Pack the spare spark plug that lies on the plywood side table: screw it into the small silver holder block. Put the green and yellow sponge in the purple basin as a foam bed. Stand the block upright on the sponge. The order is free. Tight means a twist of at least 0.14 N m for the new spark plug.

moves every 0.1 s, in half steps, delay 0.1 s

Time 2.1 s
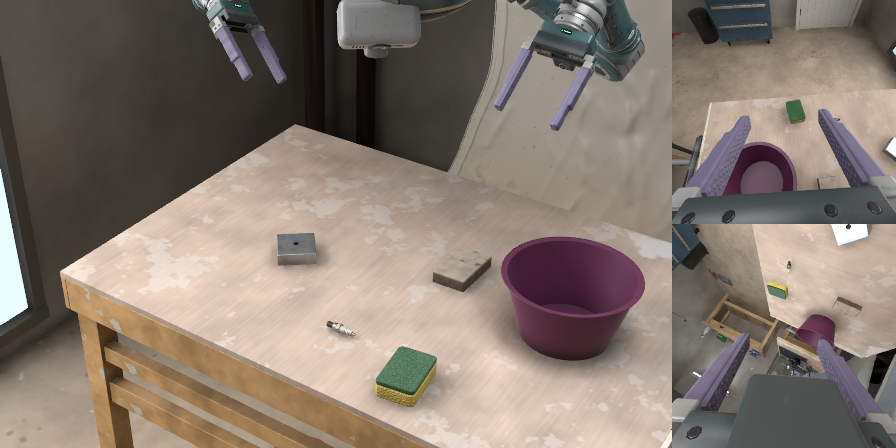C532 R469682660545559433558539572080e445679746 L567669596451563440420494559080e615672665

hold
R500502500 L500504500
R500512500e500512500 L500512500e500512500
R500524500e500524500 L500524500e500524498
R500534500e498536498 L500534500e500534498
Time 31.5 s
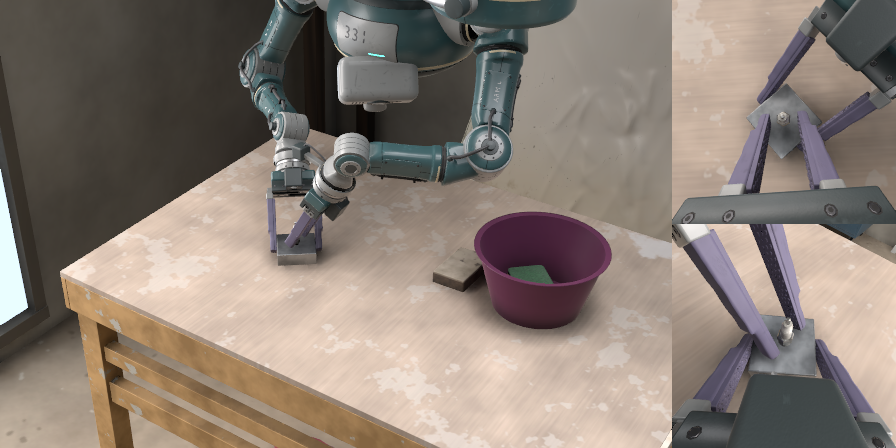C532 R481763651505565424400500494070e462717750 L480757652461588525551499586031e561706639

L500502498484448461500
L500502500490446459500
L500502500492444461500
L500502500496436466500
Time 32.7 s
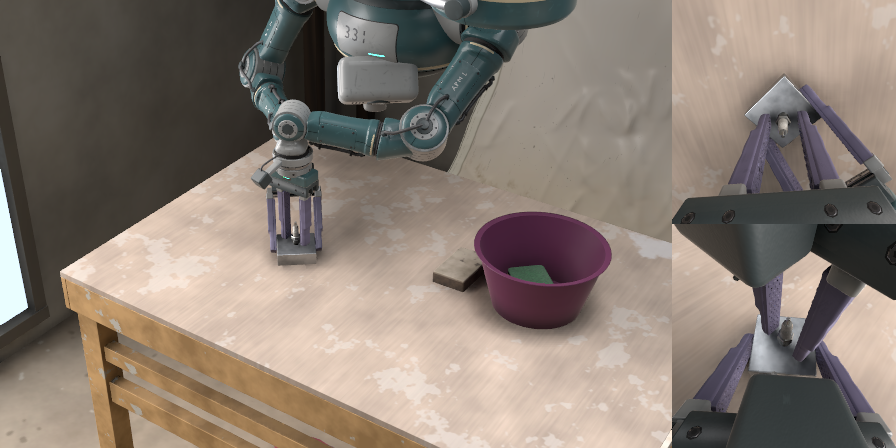C532 R481763651505565424400500494070e462717750 L480758652500600500414500550031e535701647

L498500500500412500500
L500500498500412500500e500498498
L500500502500410500500
L500500500500412500500e500498498
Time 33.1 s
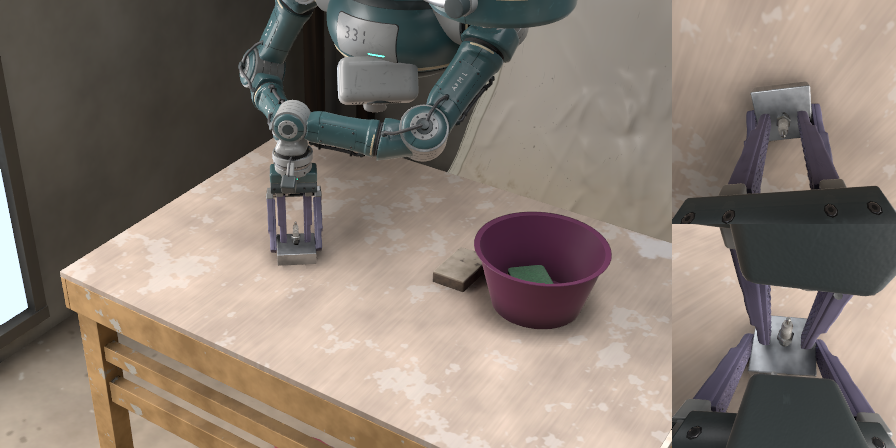C532 R481763651505565424400500494070e462717750 L480758652500600500401500488031e535701647

L500500500500412500500
L500500498500412500500
L500500502500410500500
L500500500500412500500
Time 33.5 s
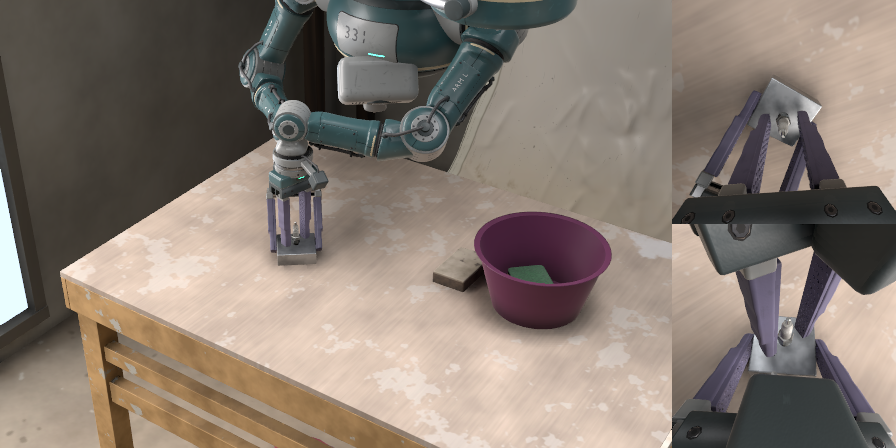C532 R481763651505565424400500494070e462717750 L480758652500600500428500431031e536702648

L500500500500416500500
L500500500500434500500
L500500500500454500500e499510516
L500500500500476500500
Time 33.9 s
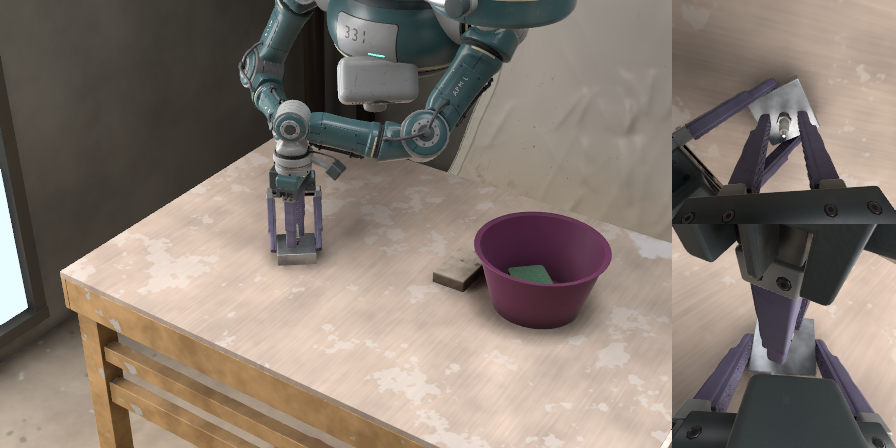C532 R481763651505565424400500494070e462717750 L480758652500600500474500403031e536704651

L502502500500490498500
hold
hold
L500500500500502500469
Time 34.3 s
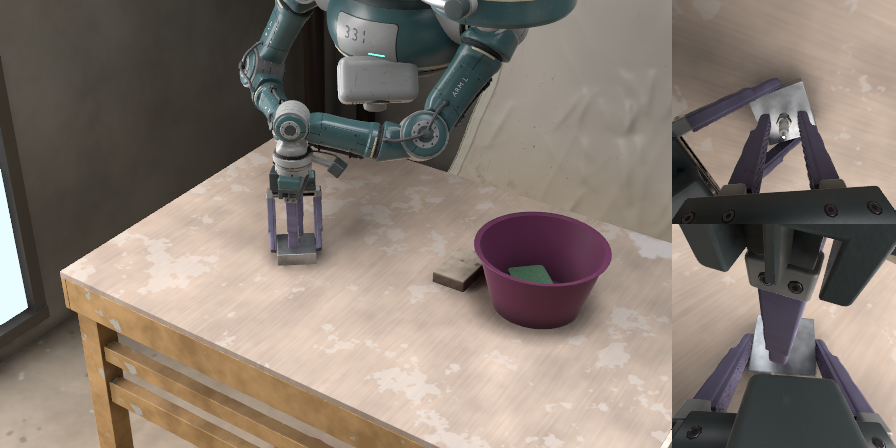C532 R481763651505565424400500494070e462717750 L480758652500600500482500402031e535705652

hold
hold
hold
hold
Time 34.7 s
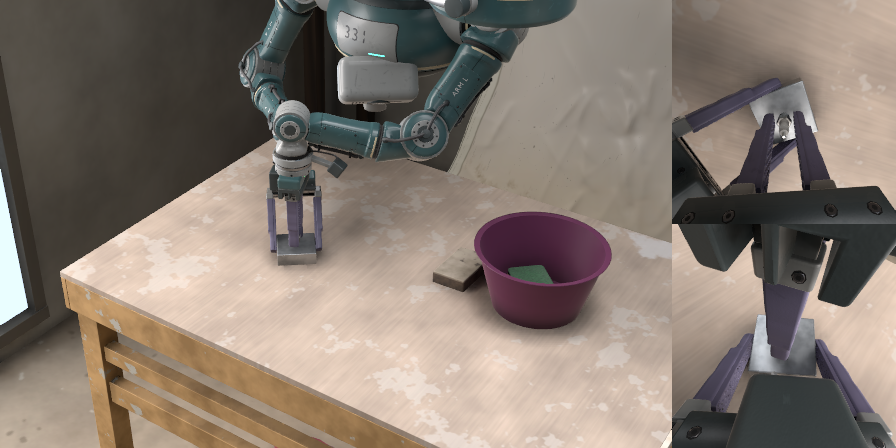C532 R481763651505565424400500494070e462717750 L480758652500600500481500402017e535705652

hold
L500500500500502500500
L500500500500520500500
L500500500500542500500
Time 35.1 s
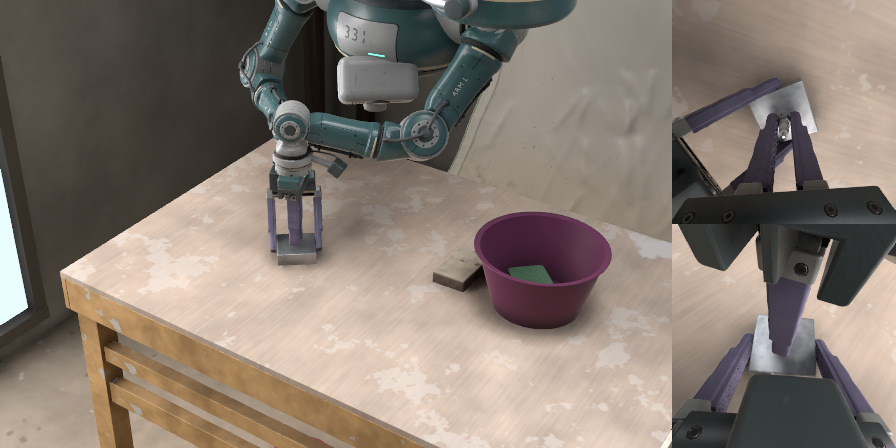C532 R481763651505565424400500494070e462717750 L480758652500600500479500402014e535705652

L500500500500572502500
L498498500500594502500
L498498500500606500500e500476472
L500500500500610500500
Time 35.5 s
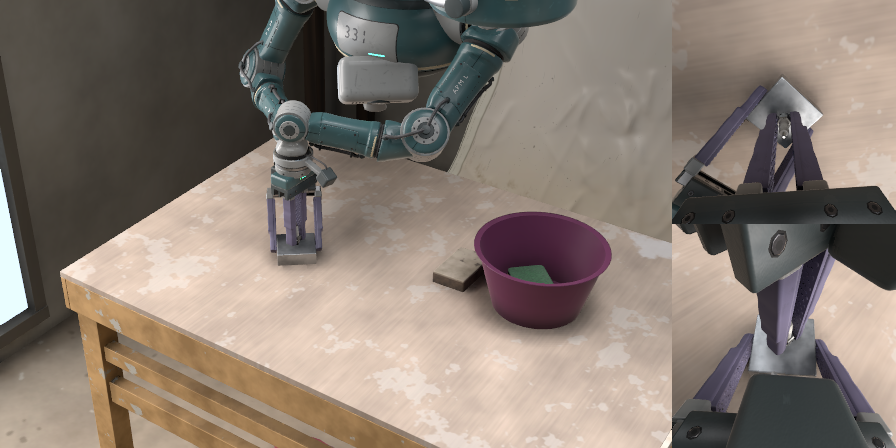C532 R481763651505565424400500494070e462717750 L480758652500600500430500428014e536703649

L500498500500610500500
L500498500500610500500
L500498500500610502500
L500498500500612502500
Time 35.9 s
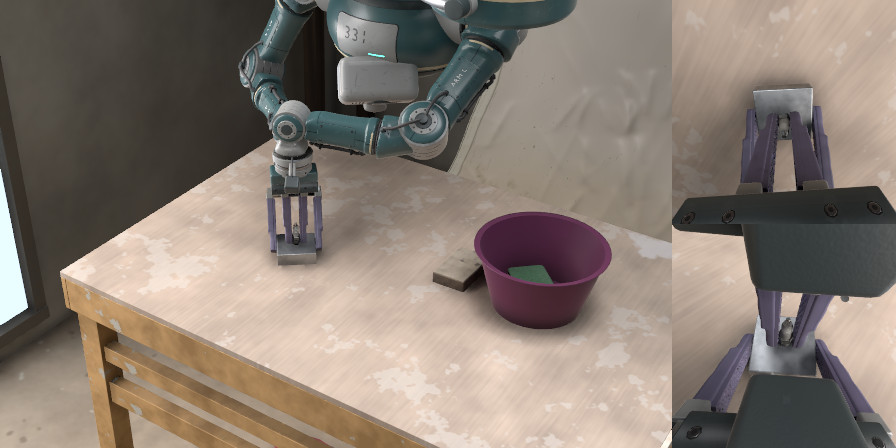C532 R481763651505565424400500494070e462717750 L480758652500600500400500500014e535698645

L498498500500610500500
L498498500500610500500
L498498500500608500500
L500498500500608500500
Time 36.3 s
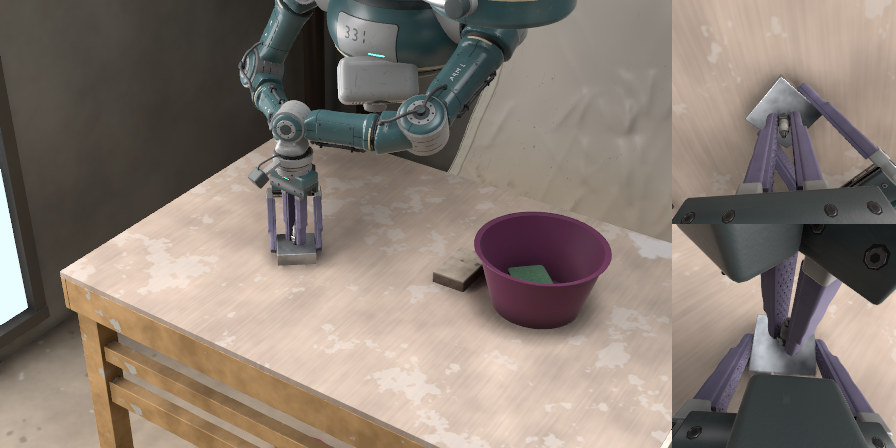C532 R481763651505565424400500494070e462717750 L480758652500600500431500572014e535695642

L500498500500610500500
L500498500500612500500
L500498500500610500500
L500498500500610500500
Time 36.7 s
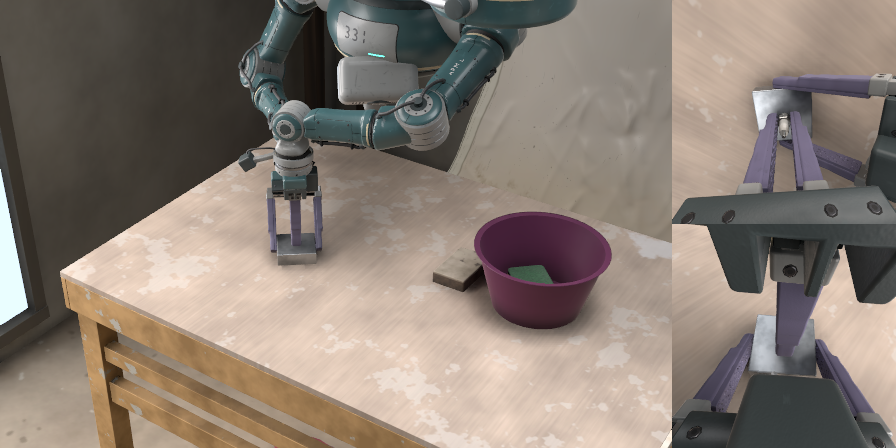C532 R481763651505565424400500494070e462717750 L480758652500600500503500600014e534691640

L498498500502610500500
L498498500502610500500
L498498500500610500500
L500498500500610500500
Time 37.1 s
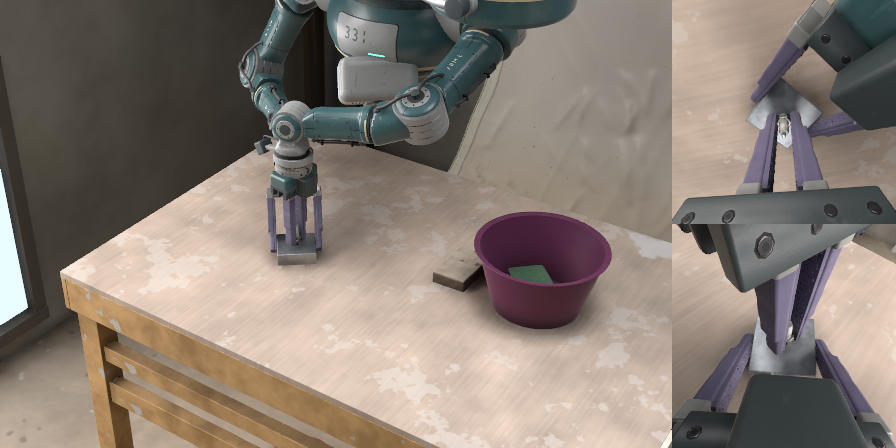C532 R481763651505565424400500494070e462717750 L480758652500600500574500568014e533688638

L500498500500610500500
L500498500500610500500
L500498500500610500500
L500498500500610500500
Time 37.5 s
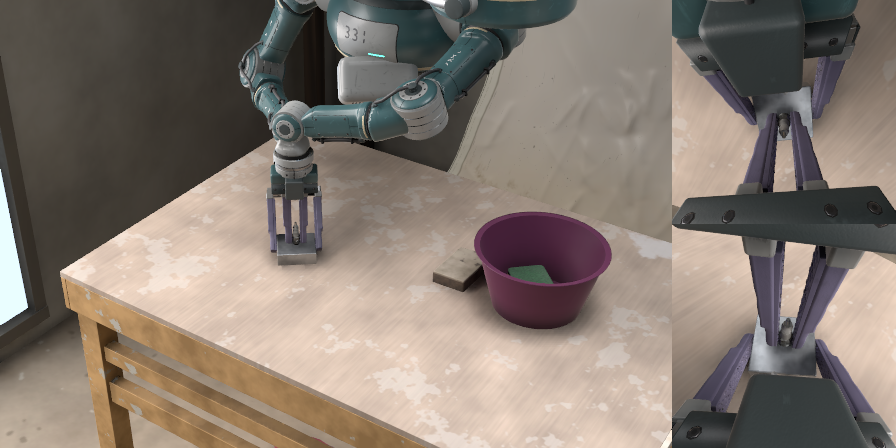C532 R481763651505565424400500494070e462717750 L480758652500600500600500494014e533685638

L500498500500610500500
L500498500500608500500
L498498500500608500500
L498498500500612500500
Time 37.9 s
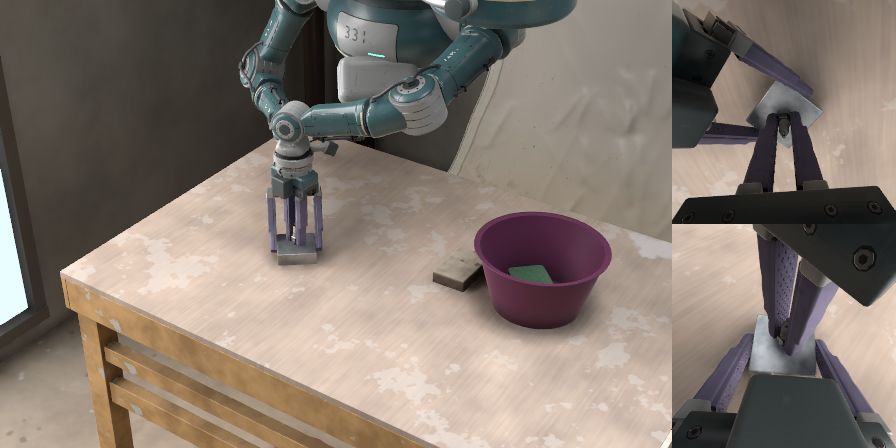C532 R481763651505565424400500494070e462717750 L480758652500600500566500425014e532683637

L500498500500612500500
L500498500500606500500
L500498500500586500500
L500498500500558500500
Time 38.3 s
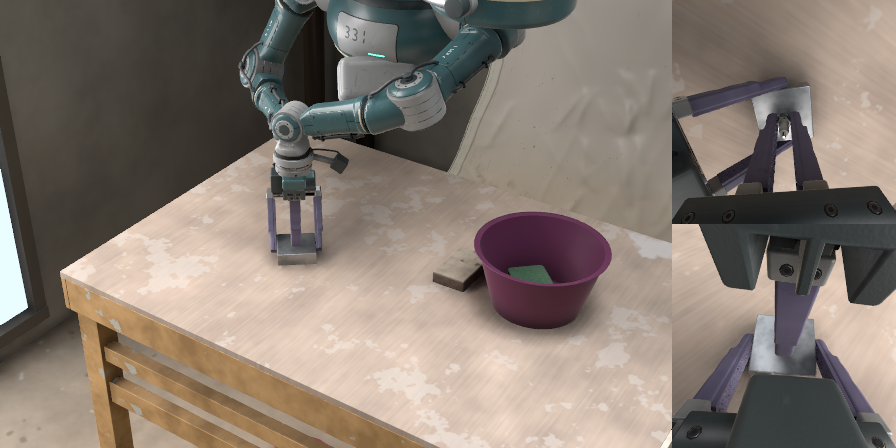C532 R481763651505565424400500494070e462717750 L480758652500600500494500400014e531681637

L500498500500532500500
hold
hold
hold
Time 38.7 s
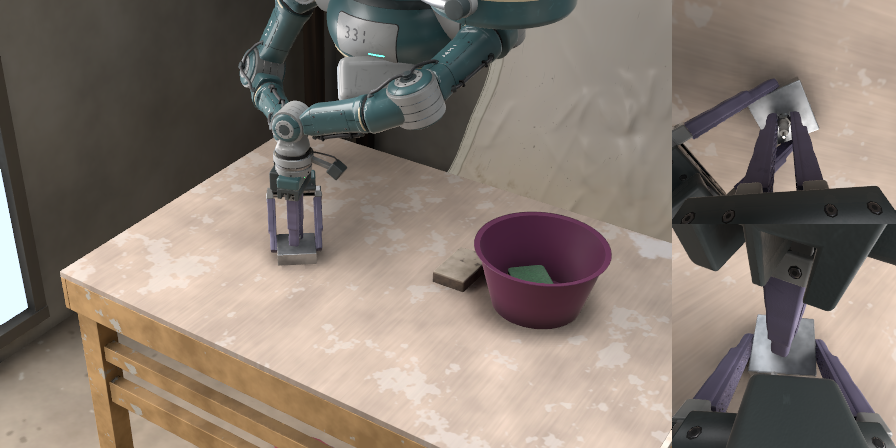C532 R481763651505565424400500494070e462717750 L480758652500600500474500403014e531681637

hold
hold
L498496500
hold
hold
L500496500500500500510
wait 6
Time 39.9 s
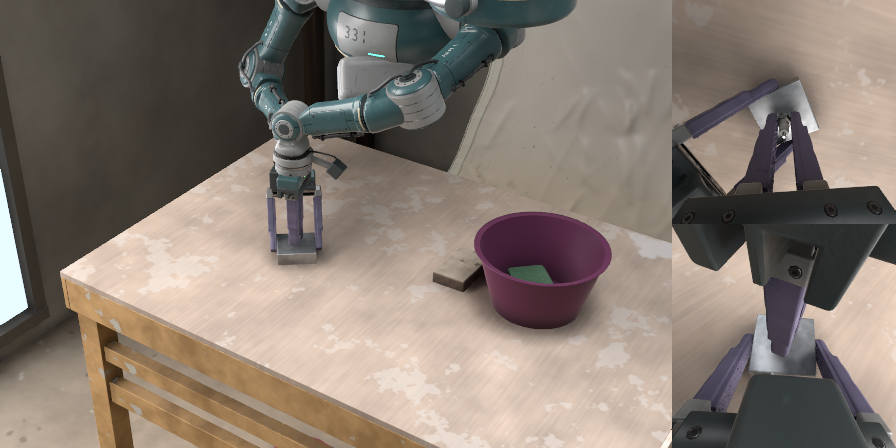C532 R481763651505565424400500494070e462717750 L480758652500600500475500403018e531680637

hold
L500502500500490500500
L500500500500470500500e504510500
L500500500500444500500
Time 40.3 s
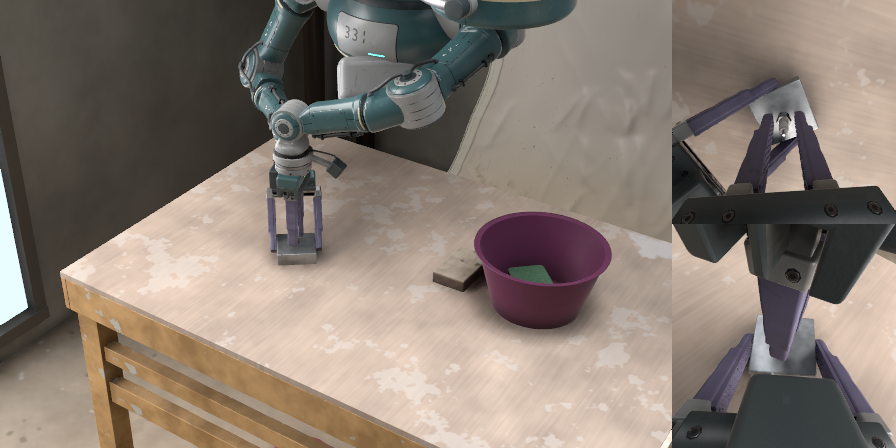C532 R481763651505565424400500494070e462717750 L480757652500600500477500403024e531680637

L500500498500418500500
L500500498500400500500
L500500500500392500500
L500500500500392500500
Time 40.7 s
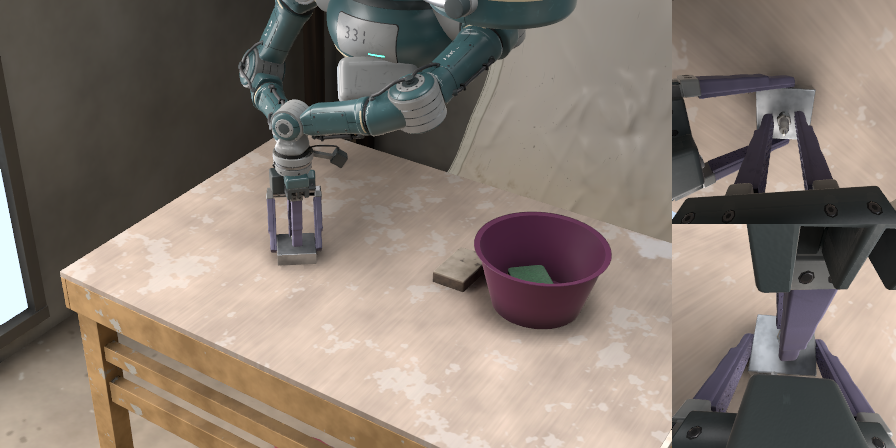C532 R481763651505565424400500494070e462717750 L480757652500600500531500405024e532682637

L500500500500390500500
L500500500500390500500
L500500500500392500500
L500500500500390500500
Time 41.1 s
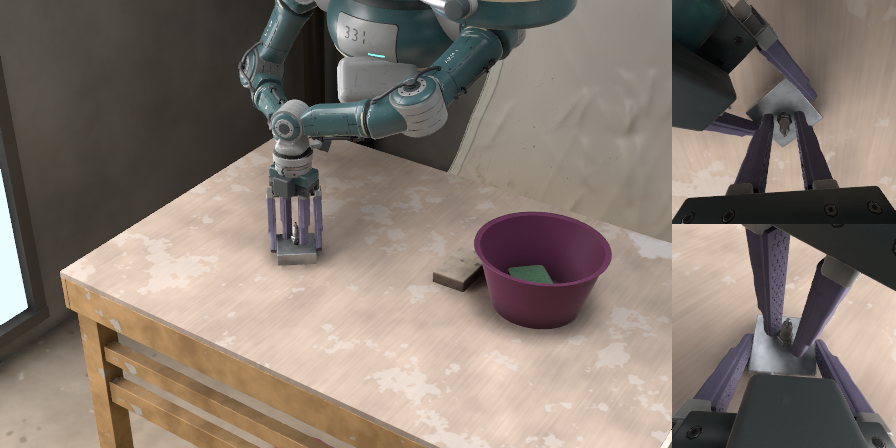C532 R481763651505565424400500494070e462717750 L480757652500600500589500455024e532684637

L500500498500390500500
L500500500500392500500
L500500500500392500500
L500500500500392500500
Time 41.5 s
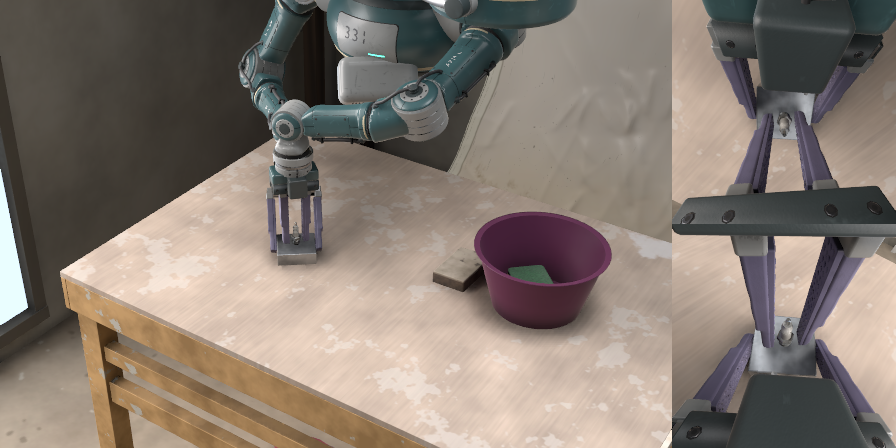C532 R481763651505565424400500494070e462717750 L480757652500600500595500532024e533686638

L500500500500392500500
L500500500500390500500e506518506
L500500500500392500500
L500500500500390500500
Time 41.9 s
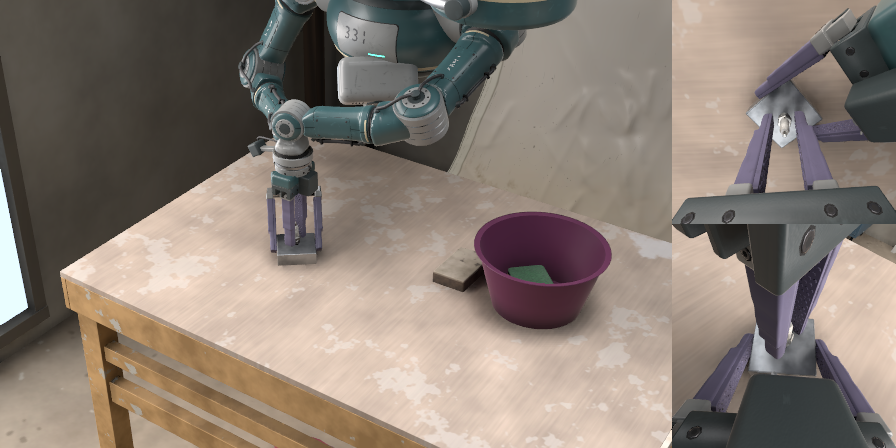C532 R481763651505565424400500494070e462717750 L480757652500600500544500590024e534689639

L500500500500390500500
L500500500500390500500
L500500500498390500500
L500500500498392500500
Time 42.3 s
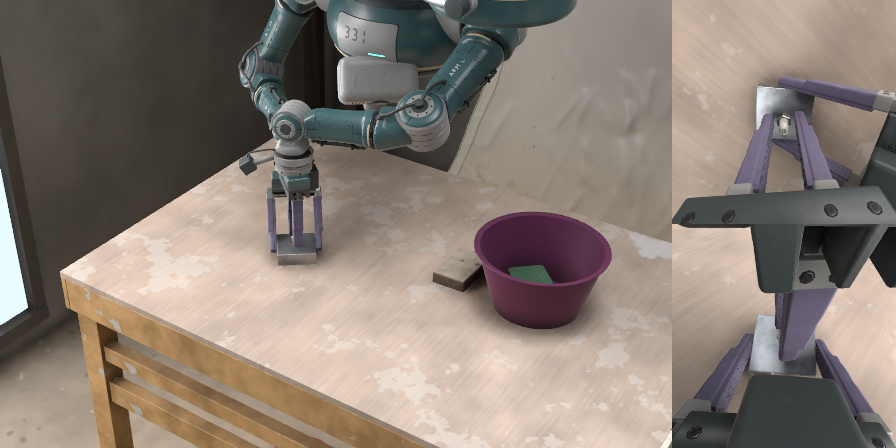C532 R481763651505565424400500494070e462717750 L480757652500600500466500594024e534692640

L500500500500392500500
L500500500500392500500
L500500500500392500500
L500500500500390500500
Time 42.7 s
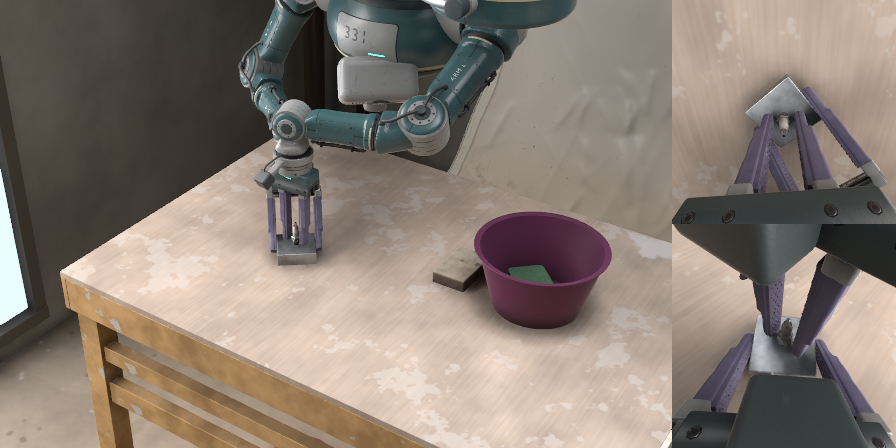C532 R481763651505565424400500494070e462717750 L480757652500600500409500542024e535695642

L500500500500392500500e501522518
L500500500500390500500
L500502500500392500500
L500500500500392500500
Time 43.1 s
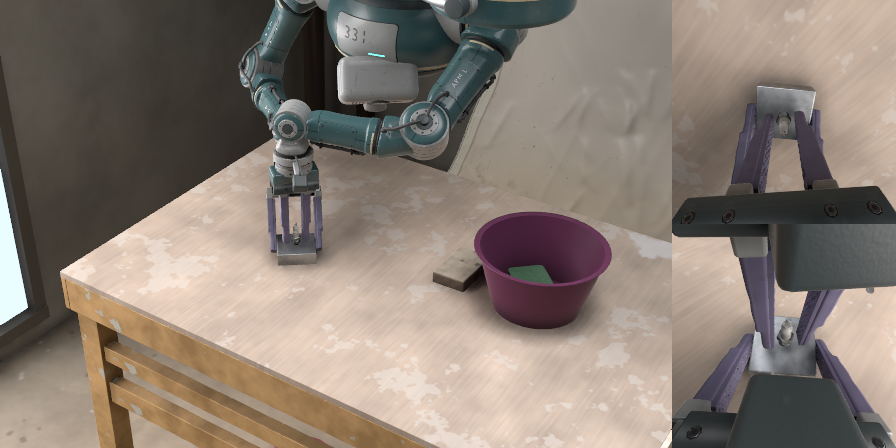C532 R481763651505565424400500494070e462717750 L480757652500600500406500465024e536699645

L500500500500392498500
L498500500500406500500
L500500500500428500500
L500500500500456500500
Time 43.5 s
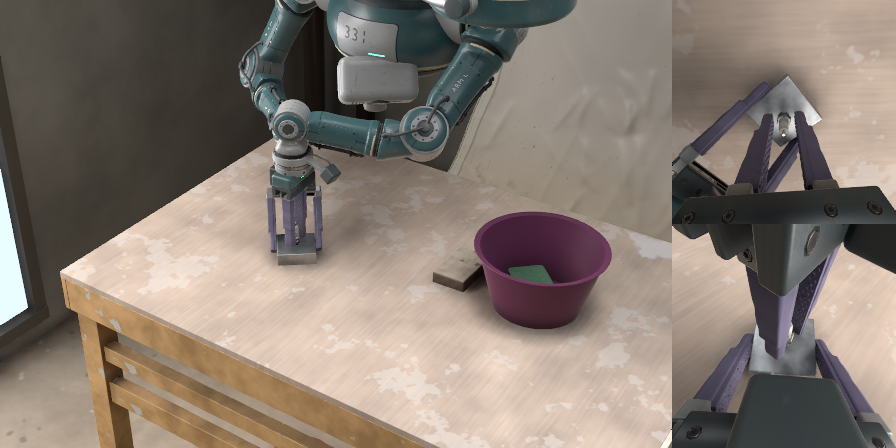C532 R481763651505565424400500494070e462717750 L480757652500600500456500410024e536702649

L500500500500480500500
hold
hold
L500500500500500500476
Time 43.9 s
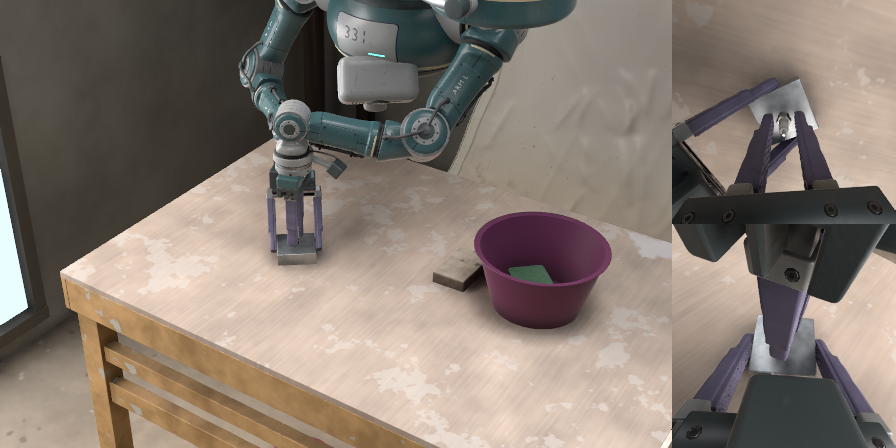C532 R481763651505565424400500494070e462717750 L480757652500600500475500403024e536703649

hold
hold
hold
hold
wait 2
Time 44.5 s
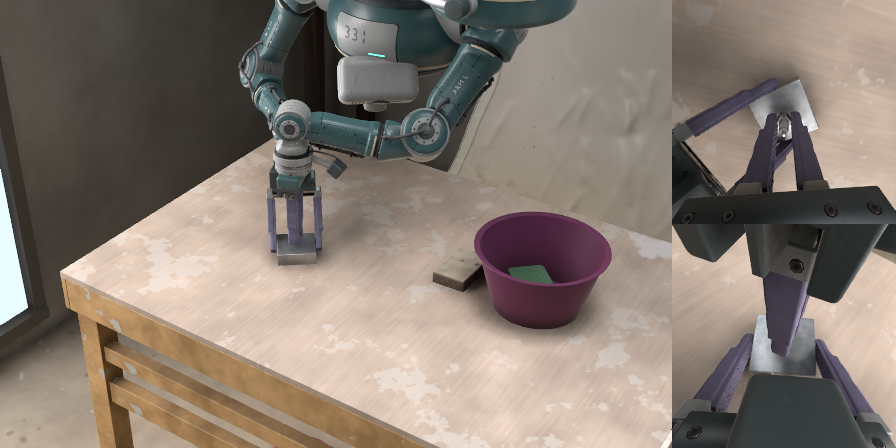C532 R481763651505565424400500494070e462717750 L480757652500600500475500403014e536703649

hold
L500500500500510500500
L500500500500530500500
L500500500500556500500
L500500500500584500500
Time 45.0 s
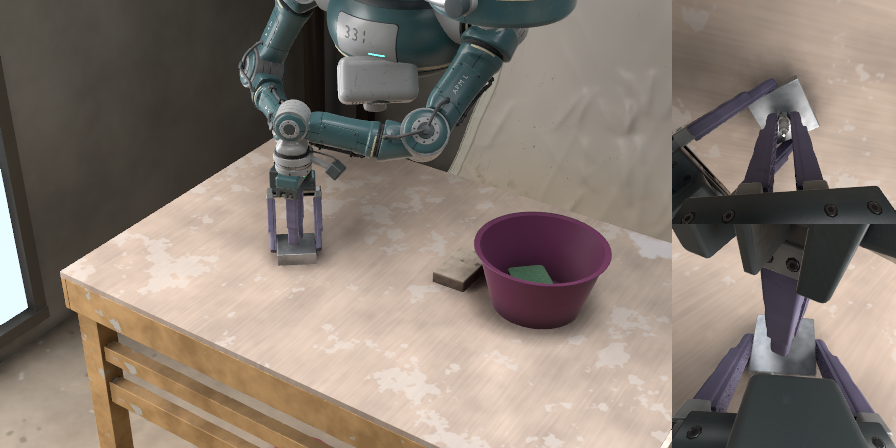C532 R481763651505565424400500494070e462717750 L480757652500600500465500406014e536703649

L500500500500602500500
L500500500500608500500
L500500500500608500500
L500500500500608500500
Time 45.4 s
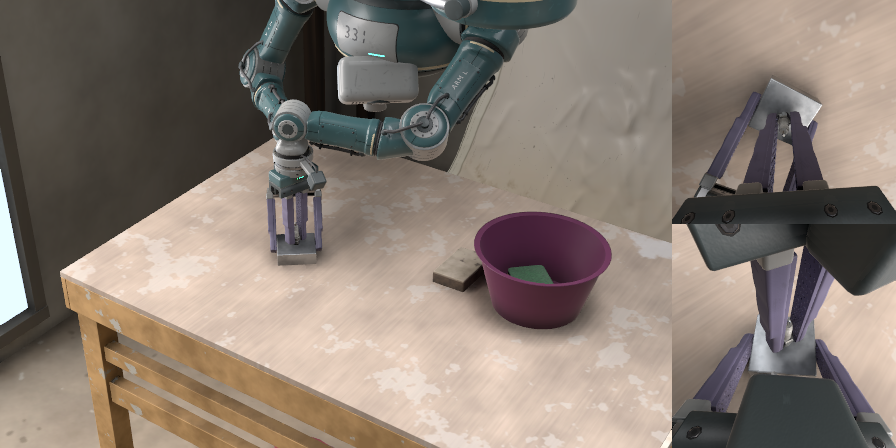C532 R481763651505565424400500494070e462717750 L480757652500600500414500449014e535700646

L500500500500608500500
L500500498500610500500
L498500498500610500500
L498500500500608502500
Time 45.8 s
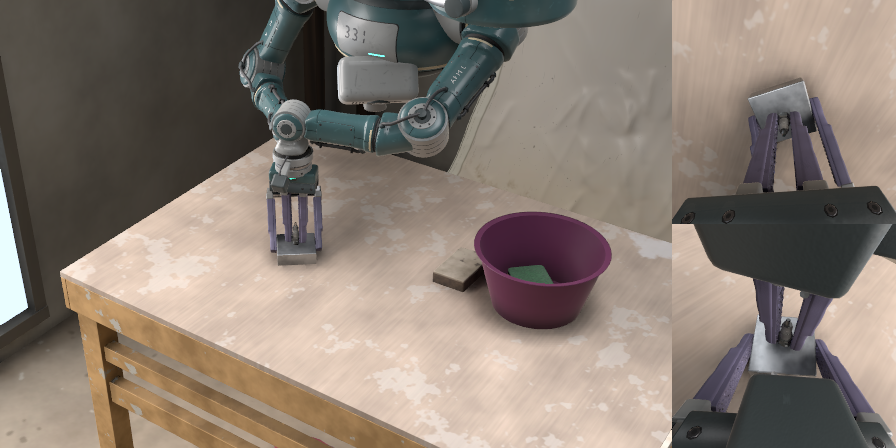C532 R481763651505565424400500494070e462717750 L480757652500600500403500526014e535696642

L498500500500610502500
L498500500500608500500
L498500500500608500500
L498500500500610502500
